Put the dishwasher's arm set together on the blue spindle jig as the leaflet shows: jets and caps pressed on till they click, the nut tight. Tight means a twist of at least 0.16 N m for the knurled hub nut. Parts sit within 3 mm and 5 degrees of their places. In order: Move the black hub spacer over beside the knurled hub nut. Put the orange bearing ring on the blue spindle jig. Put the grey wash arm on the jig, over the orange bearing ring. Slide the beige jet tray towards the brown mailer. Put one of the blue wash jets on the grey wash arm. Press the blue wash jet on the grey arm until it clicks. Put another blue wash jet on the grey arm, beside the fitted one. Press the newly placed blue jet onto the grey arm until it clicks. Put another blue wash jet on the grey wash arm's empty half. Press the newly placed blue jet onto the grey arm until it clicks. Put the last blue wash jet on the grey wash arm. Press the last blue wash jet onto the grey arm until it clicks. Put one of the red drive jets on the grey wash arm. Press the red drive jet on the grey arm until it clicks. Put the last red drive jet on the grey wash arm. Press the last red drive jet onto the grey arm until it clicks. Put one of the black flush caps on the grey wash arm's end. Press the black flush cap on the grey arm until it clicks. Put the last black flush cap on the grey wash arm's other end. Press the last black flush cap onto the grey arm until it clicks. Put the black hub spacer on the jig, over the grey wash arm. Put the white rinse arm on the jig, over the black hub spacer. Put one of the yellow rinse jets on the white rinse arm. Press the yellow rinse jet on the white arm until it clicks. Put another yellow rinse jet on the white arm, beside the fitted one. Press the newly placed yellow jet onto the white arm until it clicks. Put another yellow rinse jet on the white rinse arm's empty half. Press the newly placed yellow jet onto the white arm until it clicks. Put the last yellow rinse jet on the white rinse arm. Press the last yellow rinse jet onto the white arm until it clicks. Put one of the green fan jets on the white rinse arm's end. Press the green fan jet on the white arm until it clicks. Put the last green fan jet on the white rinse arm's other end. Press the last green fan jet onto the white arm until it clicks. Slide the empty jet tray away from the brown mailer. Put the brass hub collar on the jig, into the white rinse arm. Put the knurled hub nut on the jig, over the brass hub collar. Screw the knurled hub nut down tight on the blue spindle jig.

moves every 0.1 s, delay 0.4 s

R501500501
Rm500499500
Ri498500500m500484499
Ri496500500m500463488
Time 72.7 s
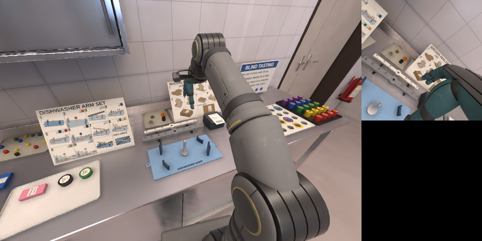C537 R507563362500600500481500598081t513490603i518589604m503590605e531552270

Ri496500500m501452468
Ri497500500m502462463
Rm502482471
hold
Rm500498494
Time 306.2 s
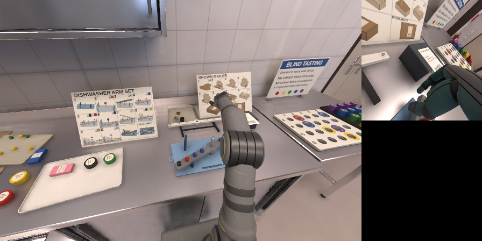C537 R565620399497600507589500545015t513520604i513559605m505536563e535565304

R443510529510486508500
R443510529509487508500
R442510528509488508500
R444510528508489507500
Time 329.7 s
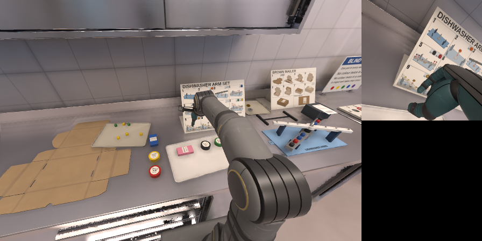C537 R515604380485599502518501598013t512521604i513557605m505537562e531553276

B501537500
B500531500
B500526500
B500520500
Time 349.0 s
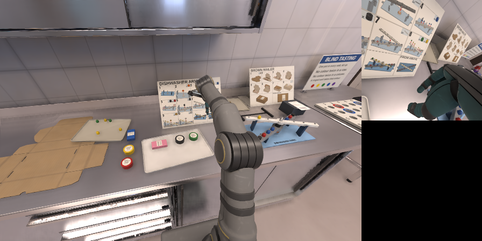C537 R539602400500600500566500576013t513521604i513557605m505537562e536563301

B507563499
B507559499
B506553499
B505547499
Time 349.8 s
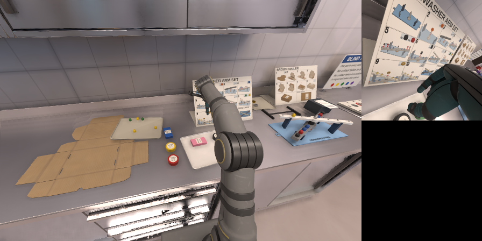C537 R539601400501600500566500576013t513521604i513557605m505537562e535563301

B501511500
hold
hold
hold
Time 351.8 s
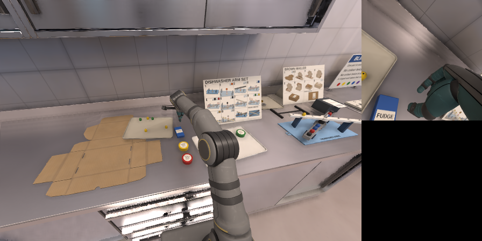C537 R498621410501600500519500598013t513521604i513557605m505537562e524570310

hold
R497501501501499500500
hold
hold
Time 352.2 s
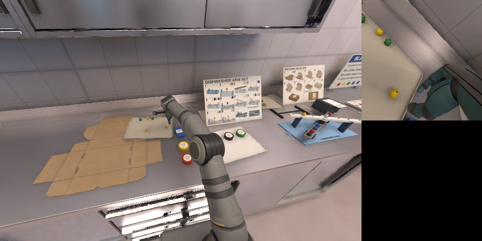C537 R481629414500600499500501600013t513521604i513557605m505537562e519579317

hold
hold
hold
hold
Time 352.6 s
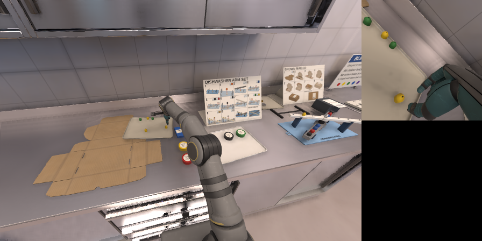C537 R479630414500600500499500600013t513521604i513557605m505537562e517581318

hold
R497505500
R493511500
R491518500
R492521500
R495520500
R497517499t500503500i500497500
R499512499499499500500t500505500i500495500
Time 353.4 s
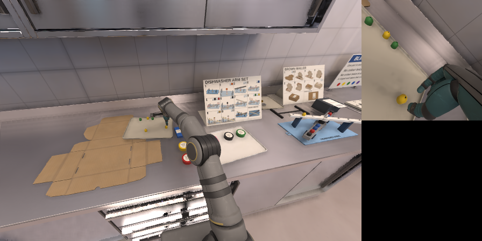C537 R478632414500600500499500600013t513521604i513557605m505537562e517582318

Ri500495500
Rt500504500i500495500
Ri500497499
Rt500506498i501493498m500500499
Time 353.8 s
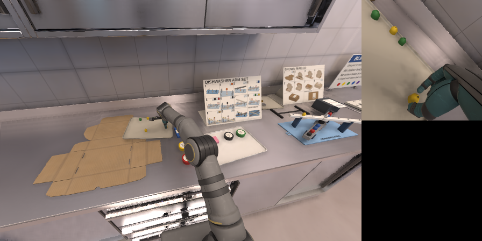C537 R476638414500600500499500600012t513522604i513556605m505537562e515584319

Rt501510497i502489496m500500497
Rt501512496i502489496
Ri502489496m500500497
R501496500m500500497
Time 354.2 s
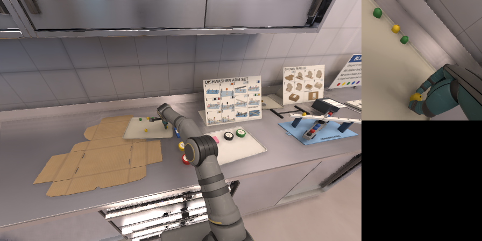C537 R476639414500600499498501600006t513526605i513552605m505537562e515584319

R501491500
R507481498m500500497
R518470494
R531461490
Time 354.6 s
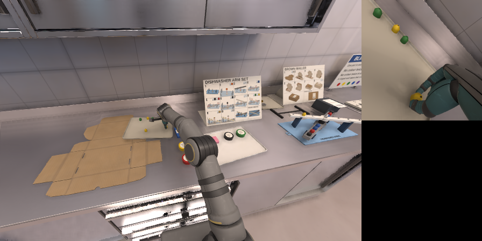C537 R476639414500600499498501600005t513527604i514551605m505537558e515584319

R542456486m500500498
R549455483e533466475
R552455482500500500500
R553455481m500501498
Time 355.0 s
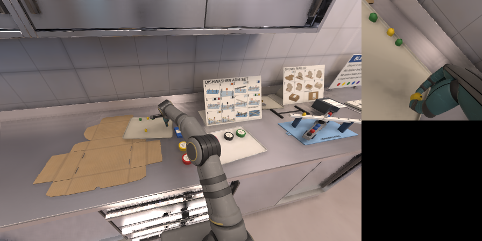C537 R479633413500600499498501600005t513527604i514551605m505537556e517582318

R553455481
R553455482
R553455482
R549458483
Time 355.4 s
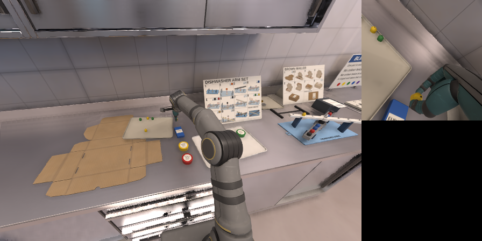C537 R497616407500600500498500600005t513527604i514551605m506537554e529568308

R543463485
R531474489
R518485494
hold
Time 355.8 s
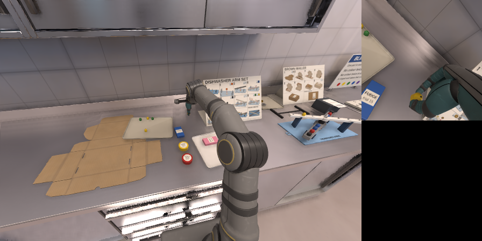C537 R512603402500600500498500600005t513527604i514551605m506538553e534563300

hold
hold
hold
hold
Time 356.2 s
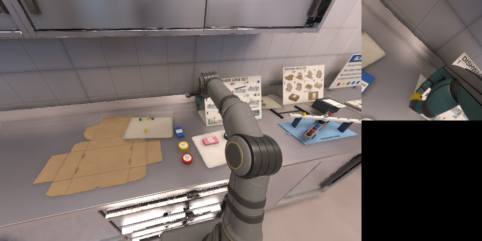C537 R522594398500600500498500600005t513527604i514551605m506538553e537560295

hold
R500501501
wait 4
B500496500
B499489500
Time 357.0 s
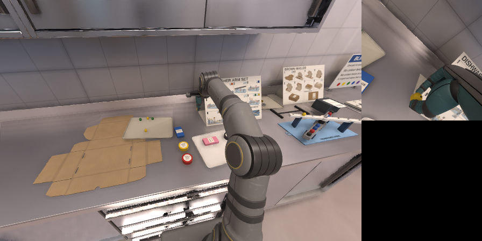C537 R522594398500600500498500600005t513527604i514551605m506538553e537560296

Rt502511497i501490497 B498481500
B497474500
B496466501
B495459501
B495452501
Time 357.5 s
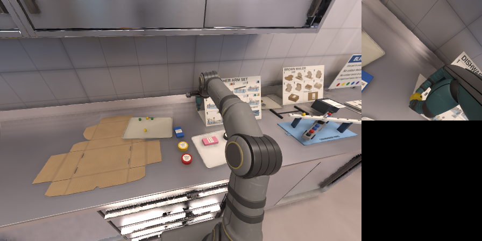C537 R523594398500600500498500600005t513527604i514551605m506538553e538560296

B494447501
B493442501
B493438501
B493434501
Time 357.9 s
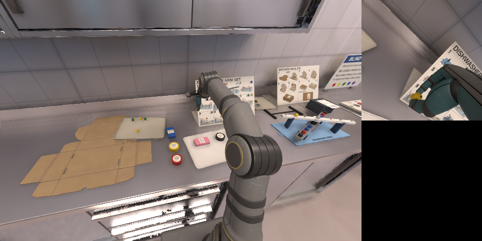C537 R523594398500600500498500600005t514527604i513551605m506538552e540560296

B493431501
B492429501
B492429501
B492429501
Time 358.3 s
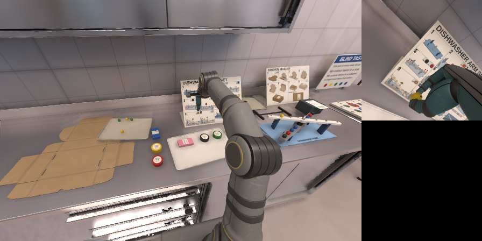C537 R522594398500600500498500600005t514527604i513551605m506538552e541560296

B492430501
B492431501
B493434501
B493438501
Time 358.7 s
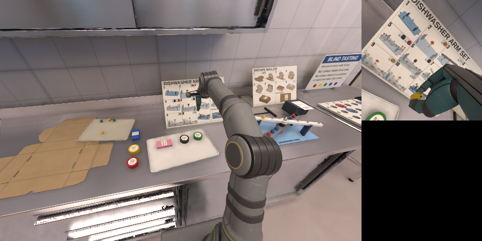C537 R522594398500600500498500600005t514527604i513551605m506538552e541560296

B494442501
B494447501
B495453500
Rt500511497 B495460500
